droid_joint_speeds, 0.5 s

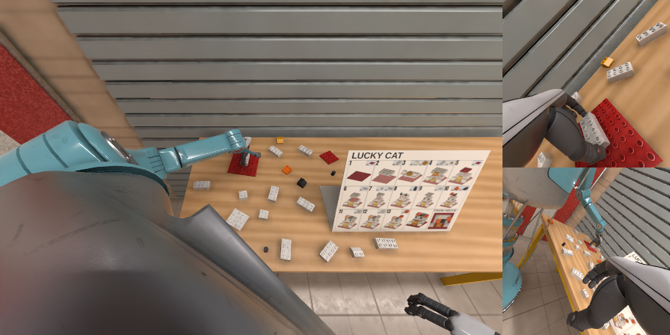R joints 4 50 -11 114 88 -70 -59, 343 -230 151, 3 17 -98, 17 97 17, 60, tips 15 10 125, 21 84 126, 4 85 125. L joints 13 45 -21 85 14 -57 59, 470 461 32, 0 0 -100, -81 -58 0, 40, tips 15 -9 125, 15 -82 126, 6 -45 63. Torso joints 371. Base. Head 45 52. Camera 100 53 661, 43 43 -79, 71 -71 0

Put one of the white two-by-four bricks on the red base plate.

[0.00, 0.00, 0.00, 0.00, 0.00, 0.00, 0.00, 0.38, 0.000, 0.000, 0.000, 0.000, 0.000, 0.000, 0.000, 0.000, 0.000, 0.00, 0.01, 0.00, -0.02, 0.01, 0.01, -0.01, 0.74, -0.001, 0.009, 0.000, -0.001, -0.010, 0.001, 0.000, 0.000, 0.000, 0.000, 0.000, 0.000, 0.000, 0.00, 0.00]
